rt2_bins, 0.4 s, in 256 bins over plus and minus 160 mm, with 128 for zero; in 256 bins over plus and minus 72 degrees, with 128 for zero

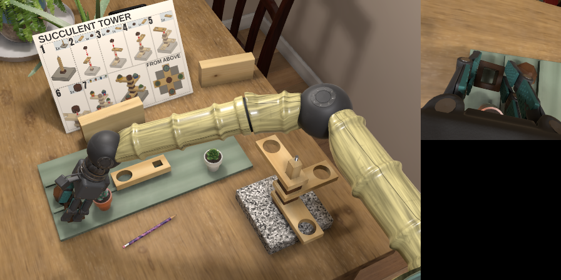R 799 298 73, 9 50 -86, 99 -15 2, 43. Camera 94 272 1123, 56 -29 -78, -43 -90 2

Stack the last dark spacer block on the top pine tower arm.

0 125 122 172 128 128 128 179
